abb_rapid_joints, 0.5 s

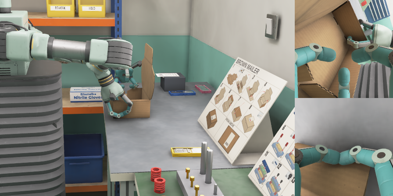R joints 87 14 -108 116 -155 100 112, 463 -19 764, 41 -3 -91, -75 56 -35, 7, tips 0 -13 130, 3 -3 131, -15 8 130. L joints 49 50 -54 80 -67 80 -108, 515 181 842, 1 -95 -32, 0 -32 95, 27, tips 0 21 132, 19 -10 133, -19 -11 133. Torso joints 269. Base. Camera 214 -1596 1288, 21 94 -27, 98 -21 2
T_ROB_R: MoveAbsJ [86.6,13.9,-108.4,115.8,-155.5,100.0,112.1], vmax, fine, tool0;
T_ROB_R: g_MoveTo 7.1;
T_ROB_R: Set_thumb [0.0,-13.1,129.7];
T_ROB_R: Set_index [3.0,-3.0,130.7];
T_ROB_R: Set_middle [-15.5,7.7,129.7];
T_ROB_L: MoveAbsJ [49.3,50.5,-54.2,80.0,-66.8,80.4,-107.8], vmax, fine, tool0;
T_ROB_L: g_MoveTo 27.1;
T_ROB_L: Set_thumb [0.0,20.9,132.4];
T_ROB_L: Set_index [19.3,-10.2,133.1];
T_ROB_L: Set_middle [-19.1,-10.7,132.9];
Set_torso [268.8];
Set_base [0.0,0.0,0.0];

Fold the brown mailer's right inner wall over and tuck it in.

T_ROB_R: MoveAbsJ [86.6,14.0,-108.3,115.9,-155.5,99.9,112.0], vmax, fine, tool0;
T_ROB_R: g_MoveTo 11.4;
T_ROB_R: Set_thumb [0.0,-18.6,130.9];
T_ROB_R: Set_index [-1.3,2.5,130.3];
T_ROB_R: Set_middle [-16.7,10.3,131.3];
T_ROB_L: MoveAbsJ [45.6,65.4,-55.3,111.2,-71.9,41.1,-57.7], vmax, fine, tool0;
T_ROB_L: g_MoveTo 11.8;
T_ROB_L: Set_thumb [0.0,14.3,132.5];
T_ROB_L: Set_index [10.8,-6.6,132.5];
T_ROB_L: Set_middle [-11.1,-6.9,132.2];
Set_base [0.2,0.1,0.0];
